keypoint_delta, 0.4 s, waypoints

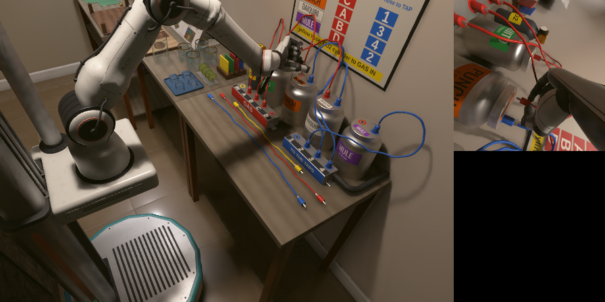R 335 614 1080, 93 31 19, -20 2 98, 3, tips 24 48 155, 26 81 156, 9 64 89, -15 62 79, -32 60 72. Base. Camera 866, 2 72 69, 100 -2 0

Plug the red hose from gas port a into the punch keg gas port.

R500511499499501505500501496t501508497i501493497m500500500r500500500l501500500 B500500500
